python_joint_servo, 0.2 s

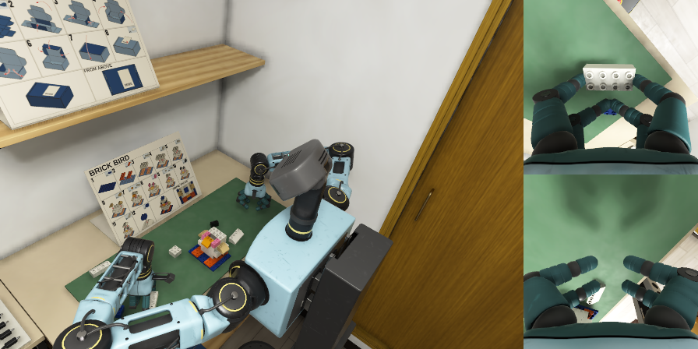R joints 104 75 -116 120 -92 78 14, 396 -302 72, -1 1 -100, -86 -52 1, 28, tips 19 -22 109, 19 22 109, -19 22 109, -19 -22 109. L joints 108 72 -119 131 86 -77 9, 360 254 78, 0 0 -100, -66 75 0, 57, tips 19 34 130, 19 -38 131, -19 -6 124, -19 5 124. Torso joints 659. Base. Camera -180 582 1027, 43 -68 -59, -78 -61 14
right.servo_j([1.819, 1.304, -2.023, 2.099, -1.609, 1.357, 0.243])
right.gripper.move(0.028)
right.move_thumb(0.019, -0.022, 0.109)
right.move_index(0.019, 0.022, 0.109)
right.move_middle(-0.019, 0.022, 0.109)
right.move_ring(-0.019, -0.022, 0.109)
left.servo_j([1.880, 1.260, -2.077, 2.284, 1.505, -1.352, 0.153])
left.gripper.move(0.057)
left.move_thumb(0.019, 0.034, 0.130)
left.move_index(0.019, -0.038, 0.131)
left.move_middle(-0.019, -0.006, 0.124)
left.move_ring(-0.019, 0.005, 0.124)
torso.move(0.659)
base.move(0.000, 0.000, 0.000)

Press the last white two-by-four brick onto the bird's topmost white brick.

right.servo_j([1.794, 1.374, -2.024, 1.996, -1.625, 1.342, 0.272])
right.move_middle(-0.019, 0.021, 0.108)
left.servo_j([1.914, 1.090, -1.982, 2.279, 1.625, -1.390, 0.433])
left.gripper.move(0.042)
left.move_thumb(0.019, 0.003, 0.121)
left.move_index(0.019, 0.009, 0.114)
left.move_middle(-0.019, 0.006, 0.117)
left.move_ring(-0.019, -0.007, 0.117)
